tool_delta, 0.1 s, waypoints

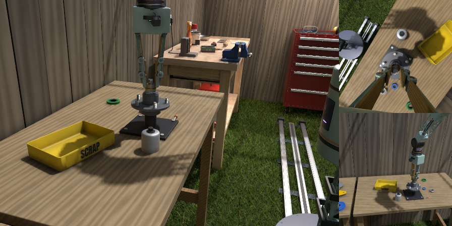R -58 277 1035, 0 100 0, -99 0 -13, 29. Base. Camera 460, 1 36 93, 100 -3 0

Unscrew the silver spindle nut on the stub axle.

R501500501500500441472 B500499500
